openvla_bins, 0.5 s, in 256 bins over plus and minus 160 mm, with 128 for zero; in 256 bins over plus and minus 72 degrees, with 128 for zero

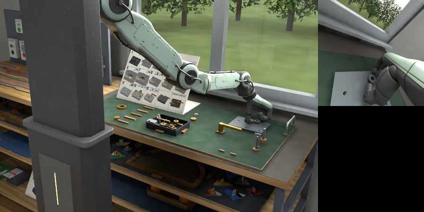R 456 81 1745, -1 93 37, 95 -11 30, 21, tips 22 29 129, 23 84 130, 8 53 90, -13 48 80. Base. Camera 735, 1 -93 -37

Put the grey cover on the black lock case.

128 131 129 128 128 128 44 128 129 128 127 128 128 128 128 128 128 128 128 128 128 128
